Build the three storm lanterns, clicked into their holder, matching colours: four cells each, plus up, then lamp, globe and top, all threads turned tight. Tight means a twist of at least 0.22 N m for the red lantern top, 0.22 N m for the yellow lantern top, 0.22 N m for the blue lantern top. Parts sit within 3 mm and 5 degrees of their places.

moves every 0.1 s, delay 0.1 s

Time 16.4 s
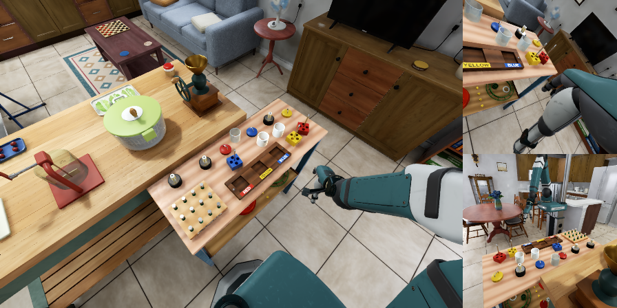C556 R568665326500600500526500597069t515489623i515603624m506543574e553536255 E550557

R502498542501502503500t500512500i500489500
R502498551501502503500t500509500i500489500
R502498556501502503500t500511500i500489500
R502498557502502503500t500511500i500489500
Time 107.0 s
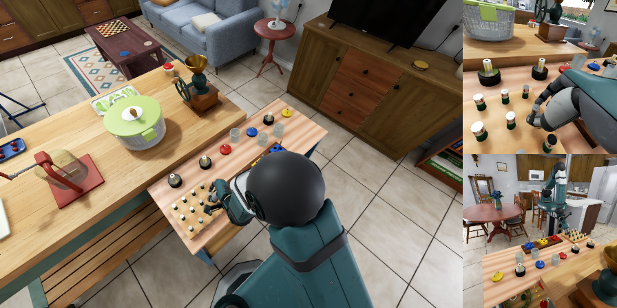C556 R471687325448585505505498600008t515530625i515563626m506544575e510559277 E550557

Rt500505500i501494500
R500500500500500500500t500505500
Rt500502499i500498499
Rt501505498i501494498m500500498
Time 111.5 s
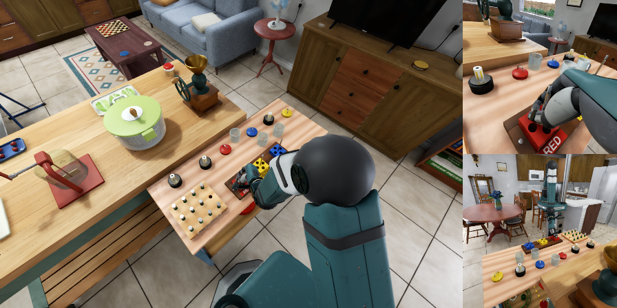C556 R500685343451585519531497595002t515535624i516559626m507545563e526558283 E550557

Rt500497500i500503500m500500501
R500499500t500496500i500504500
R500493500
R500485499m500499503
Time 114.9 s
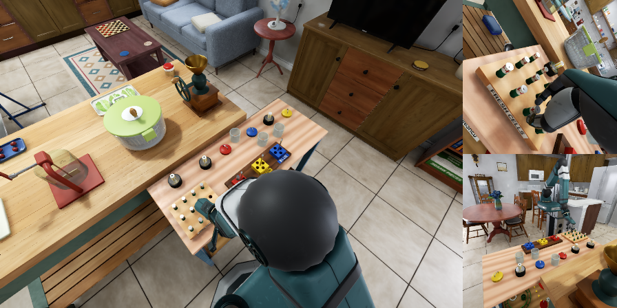C556 R471687307509598517420497560012t515528624i516566626m507544574e507551265 E550557

Rt500505500i500494500
hold
Ri500493499
Rt500504500i501493499
Rt500504500i501494500
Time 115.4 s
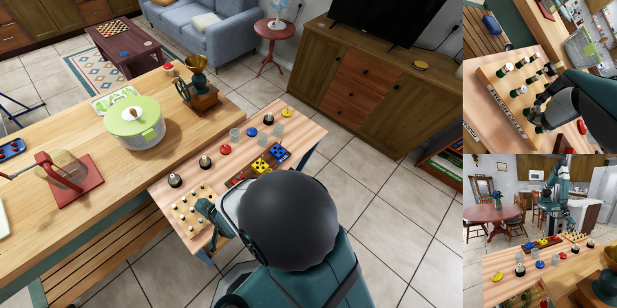C556 R471687307509598517420497560005t515532624i516560626m507544574e507551265 E550557

Rt500503499i500497499
Rt501507497i501494497m500500498
Rt501510497i501490496m500500497
R500499500t501510497m500500497
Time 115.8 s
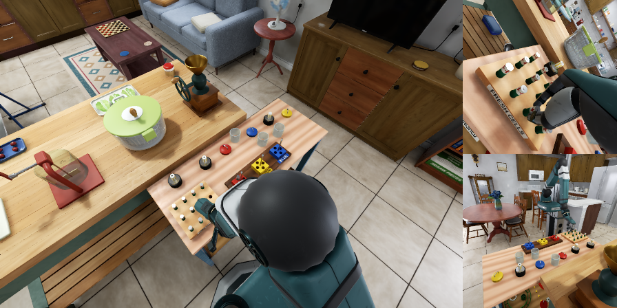C556 R471687307509598517420497560003t515533624i516558625m507544574e507551265 E550557

R501494500m500500497
R501487500m500500497
R501478500m500500497
R503471502500501500500
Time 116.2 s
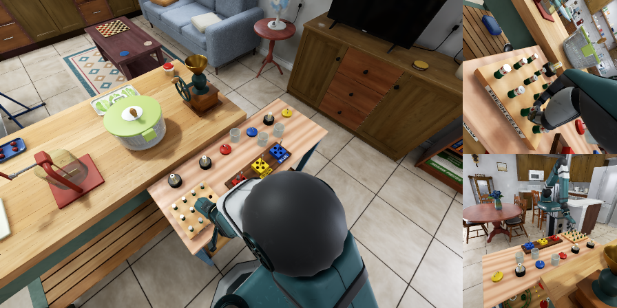C556 R471684307509598517420497560002t515534624i516558625m507544570e508549263 E550557

R508469508500503500500m500500497
R514472515500505500500
R522480524500508500500
R530488533500510500500m500500497
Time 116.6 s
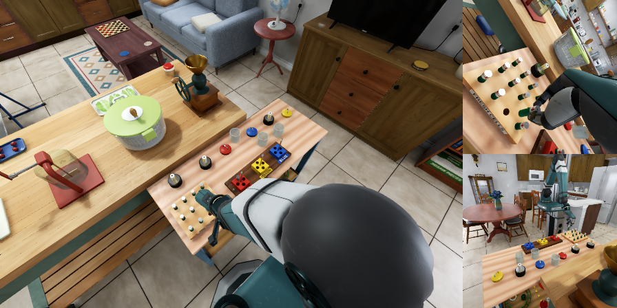C556 R474672310510598517423497563002t515534624i516557625m507544567e516541256 E550557

R535497538500512500500
R537503539500512500500
R536506538500511500500m500501498
R532506533500509499500
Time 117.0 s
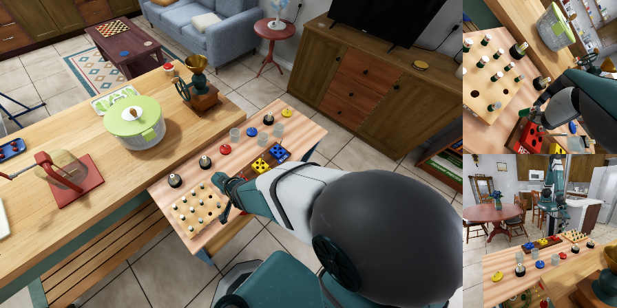C556 R490670327513598514436497577002t515534624i516558625m507544564e524542263 E550557

R524504524500507500500
R516503514501504500500
R508501507
hold
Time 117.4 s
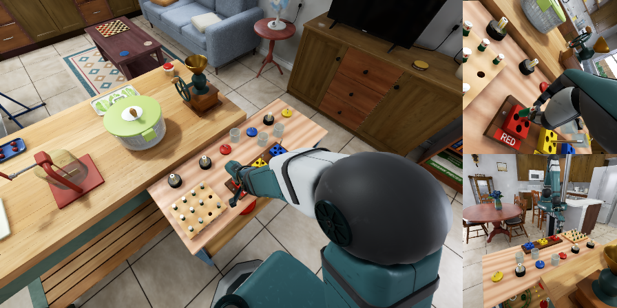C556 R498672336514598513443497582003t515534624i516558625m507545562e526544266 E550557

R501500500500500500500
hold
R501501500
R501505500
R501510500
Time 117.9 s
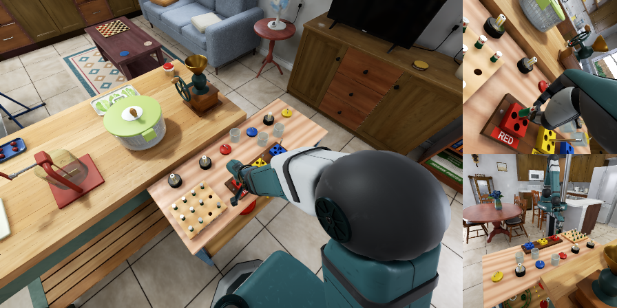C556 R498672337514598513443497582003t515534624i516558625m507545562e526544267 E550557

R501512501
R500511501
R500508500
R500505500
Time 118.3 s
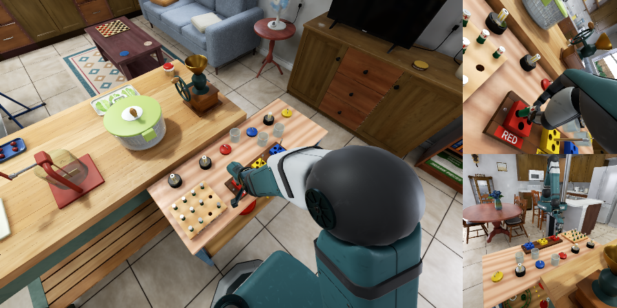C556 R499677337515598513443497582003t515534624i516558625m507545562e525547270 E550557

R500505500
R500505500
R500503500
hold
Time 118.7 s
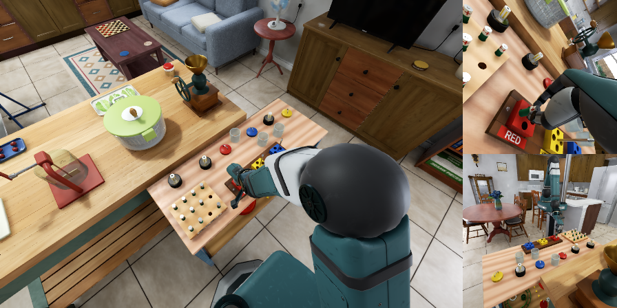C556 R499679337515598513443497582003t515534624i516558625m507545562e524548272 E550557

hold
R501503499
R501506499
R500509500
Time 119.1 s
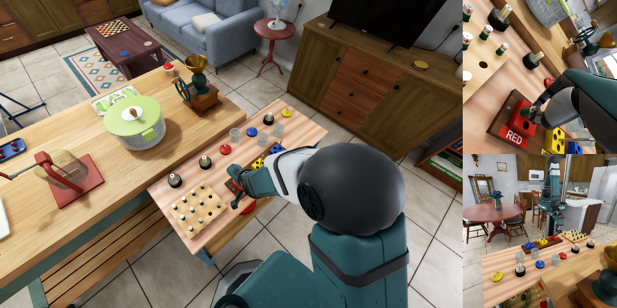C556 R499680337515598513443497582003t515534624i516558625m507545562e524549273 E550557

R500510500
R501509500
R501507499t501507498i501493498
R501504499t500502499i500498499
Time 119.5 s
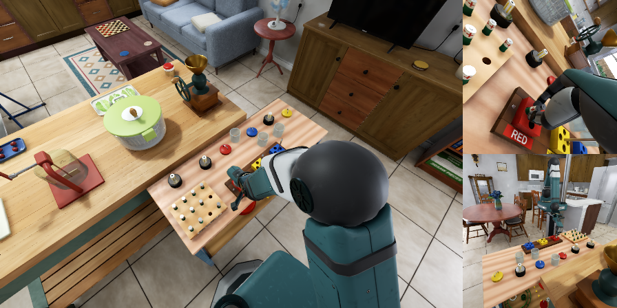C556 R499684337515598513443497582003t515534624i516558625m507545562e523552275 E550557

R500502499t500499500i500501500
Rt500497500i500503500
R501499500t500496500i500503500
R501492500
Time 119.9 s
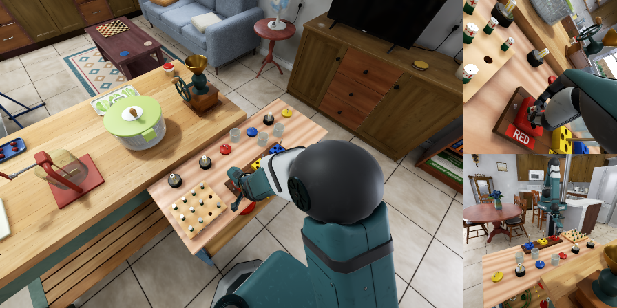C556 R499685337515598513443497582006t515532624i516560626m507545562e523552276 E550557

R500485500t500499500i499503500m500500502
R497479498500501501500
R494478494499502503500m500498507
R487484486497504505500m499498508
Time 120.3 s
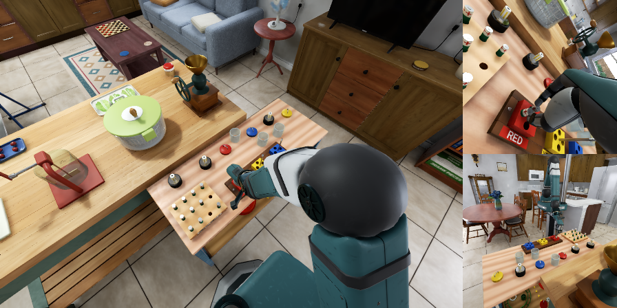C556 R498678336513598513444497583010t515530624i515564626m507545564e524549272 E550557

R478492476494505508500t500498501i500502500
R468496468493507511500m500501504
R462498461492509514500m500500502
R459498456492509515500m500500502
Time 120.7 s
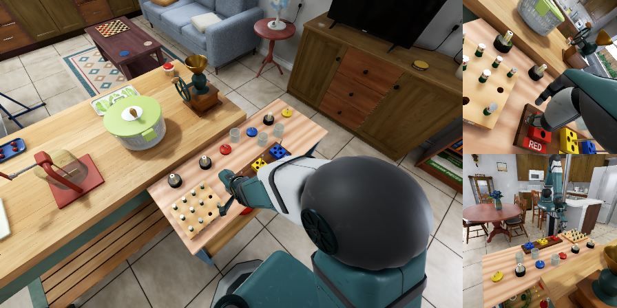C556 R487675324501600504452497588012t515528625i515566626m506544572e522544265 E550557

R458498456492508516500m500500502
R461499459493507515500
R466501464494506514500
R474507473496504511500
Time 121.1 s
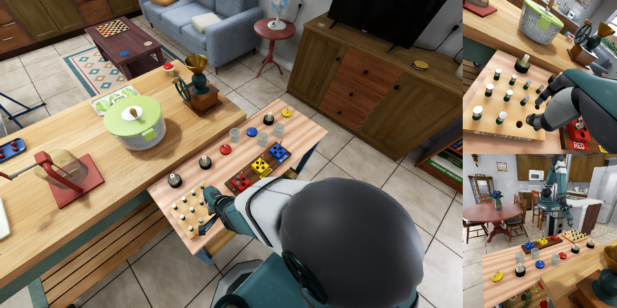C556 R470674306478597494464497593012t515528625i515566626m506543574e516542259 E550557

R483515483497502507500
R491522492
R497525497
R499523498
